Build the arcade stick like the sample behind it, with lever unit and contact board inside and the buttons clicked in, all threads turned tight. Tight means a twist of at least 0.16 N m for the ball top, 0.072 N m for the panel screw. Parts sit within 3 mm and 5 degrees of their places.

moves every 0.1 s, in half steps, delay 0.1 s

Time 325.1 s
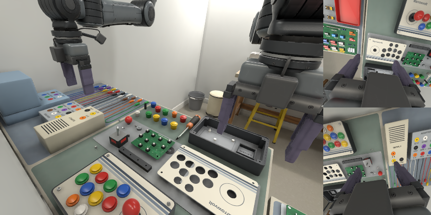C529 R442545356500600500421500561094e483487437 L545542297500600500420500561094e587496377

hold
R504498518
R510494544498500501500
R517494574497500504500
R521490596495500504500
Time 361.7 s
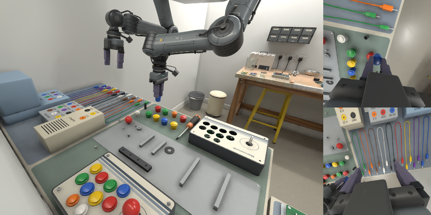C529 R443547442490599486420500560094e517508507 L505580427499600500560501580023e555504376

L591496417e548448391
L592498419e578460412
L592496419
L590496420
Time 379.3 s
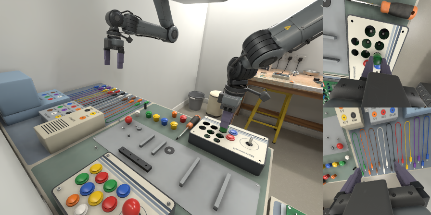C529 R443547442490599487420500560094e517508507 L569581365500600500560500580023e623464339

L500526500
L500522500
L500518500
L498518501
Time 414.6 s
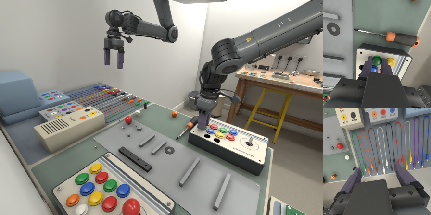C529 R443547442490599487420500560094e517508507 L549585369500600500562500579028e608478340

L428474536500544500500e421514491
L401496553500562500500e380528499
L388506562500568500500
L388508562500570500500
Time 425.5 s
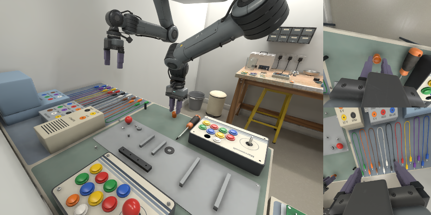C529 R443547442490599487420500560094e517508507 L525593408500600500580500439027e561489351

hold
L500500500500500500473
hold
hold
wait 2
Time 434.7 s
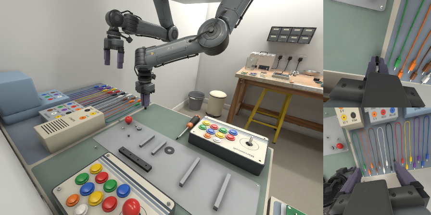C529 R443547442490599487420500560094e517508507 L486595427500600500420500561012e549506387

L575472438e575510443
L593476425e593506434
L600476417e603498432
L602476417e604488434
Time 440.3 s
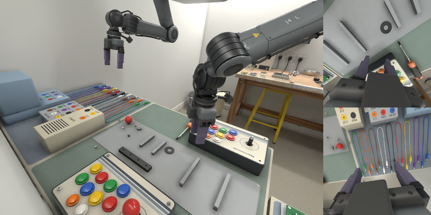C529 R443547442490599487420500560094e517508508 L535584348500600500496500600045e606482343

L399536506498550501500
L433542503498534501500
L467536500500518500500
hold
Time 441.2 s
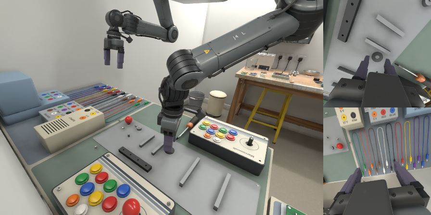C529 R443547442490599487420500560094e517508507 L515593348500600500529500596045e582489345

L501518502
L501534502
L499532503
L499520498
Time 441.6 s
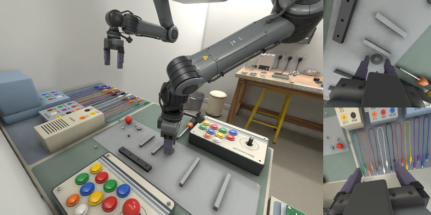C529 R443547442490599487420500560094e517508507 L516598349500600500529500596045e581490347

L501510497
hold
hold
L500502500500502500496
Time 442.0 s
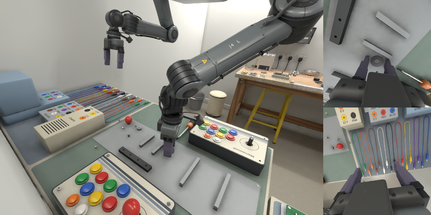C529 R443547442490599487420500560094e517508507 L515600348500600500529500596045e580491348

hold
L500502500500500500496
hold
L501502502500500500496
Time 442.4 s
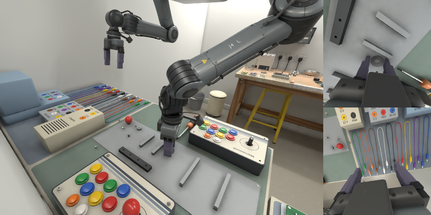C529 R443547442490599487420500560094e517508507 L515600348500600500530500595041e580491348

hold
L501502502500500500496
hold
L501502502500500500496
hold
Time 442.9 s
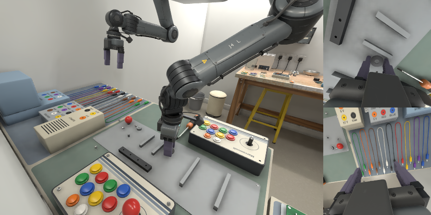C529 R443547442490599487420500560094e517508507 L515600348500600500530500595037e580491348

L501502502500500500496
L501502502500500500505
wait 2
L505472502500496500500
L518446500500490500500e534478478
L555440494500474500500
L590448495500456500500
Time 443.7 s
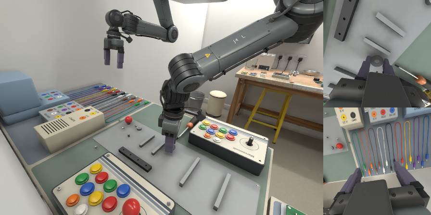C529 R443547443490599487420500560094e517508507 L517594349500600500526500596037e583489345

L612460498502446499500
L618470497502442499500
L617474496500442500500
L617474496500442500500
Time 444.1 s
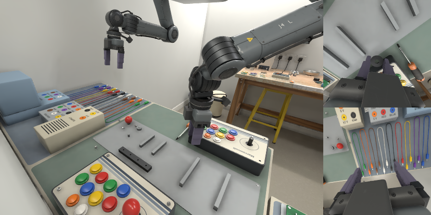C529 R443547442490599486420500560094e517508507 L539584348500600500488500599037e607483344

L618474497500440500500
L617476496500442500500
L617476496502442499500
L611478496500444500500
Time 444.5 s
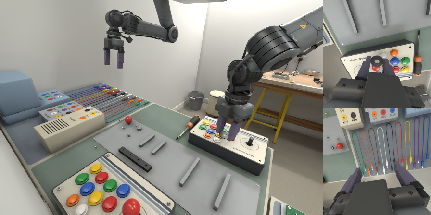C529 R443547442490599486420500560094e517508507 L565579347500600499446500584037e630471347

L587492497500456500500
L557506500501472502500
L528508498500486500500
hold
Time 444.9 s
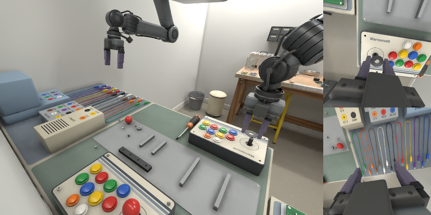C529 R443547442490599487420500560094e517508507 L585577347500600500422500562037e643458351

hold
hold
hold
L501512502
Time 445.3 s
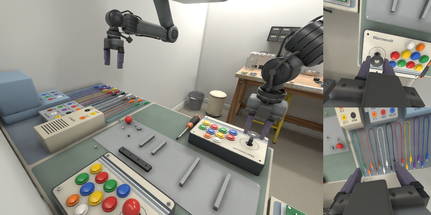C529 R443547442490599487420500560094e517508507 L586577346500600500420500561037e643458351

L500524500
L498524501
L498518501
hold
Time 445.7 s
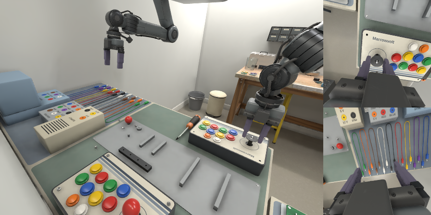C529 R443547442490599487420500560094e517508507 L586581346500600500420500561037e642461351

Le497496495
hold
hold
hold
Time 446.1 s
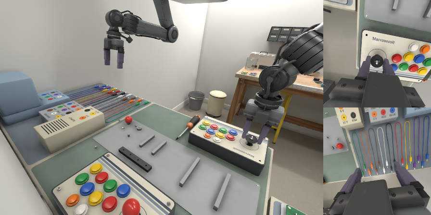C529 R443547442490599487420500560094e517508507 L586582346500600500421500561037e641461351

L500512500
L500524500
L500526500
L500522500
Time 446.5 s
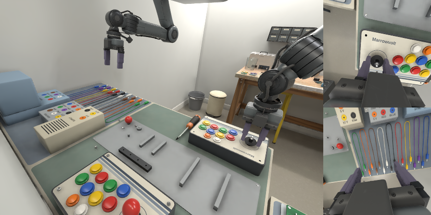C529 R443547442490599487420500560094e517508507 L586585347500600500420500561037e641463351

L500514500
hold
hold
L500502500500500500510
L500502500500500500508
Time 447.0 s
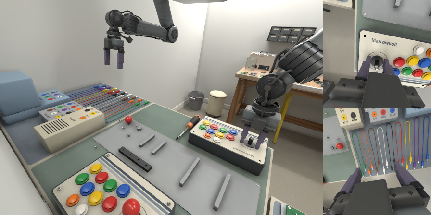C529 R443547442490599487420500560094e517508507 L586587346500600500420500561037e640465351

hold
hold
L498496501
L498470501
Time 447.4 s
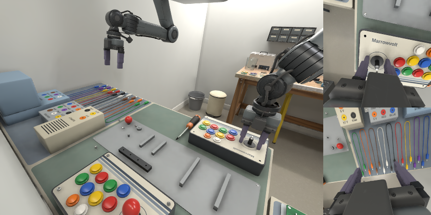C529 R443547442490599487420500560094e517508507 L586587346500600500420500561045e640465351

L494442501
L466436512500498500500
L430446526
L401476538500496500500
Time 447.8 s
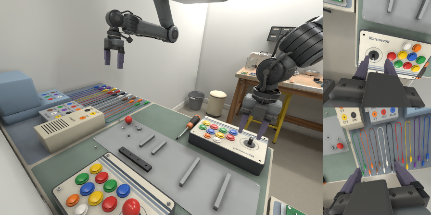C529 R444547442490599486420500560094e517508507 L581576348500600500420500560045e641460350

L389502541500496500500
L386512545500496500500
L387514542500496500500e404578492
L385514543500496500500e396570496
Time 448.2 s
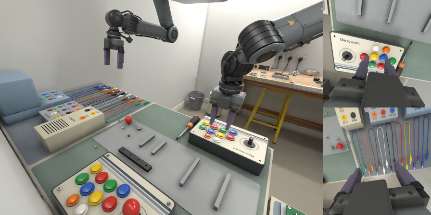C529 R443547442490599487420500560094e517508508 L556576357500600500418500557045e628475348

L385512543500496500500
L386514545500496500500
L387514542500496500500
L387512542500496500500
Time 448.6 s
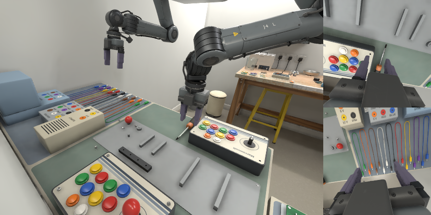C529 R443547442490599487420500560094e517508508 L531579367500600500416500555045e604490349

L388512544500496500500
L386514545500496500500
L385514543500496500500e385512532
L385512543500496500500e386504536
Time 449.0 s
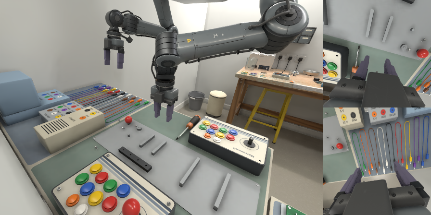C529 R443547442490599487420500560094e517508508 L506582376500600500415500552045e579498355

L387512542500494500500e390498543
L388512544
L392512542500496500500
L413516532
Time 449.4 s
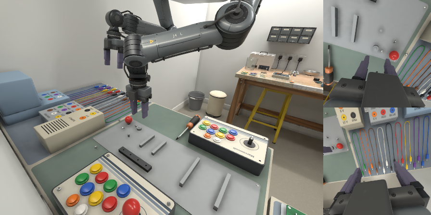C529 R443547442490599487420500560094e517508508 L481585386501600500413500549045e553497365

L441518521499498503500
L473512508
hold
hold
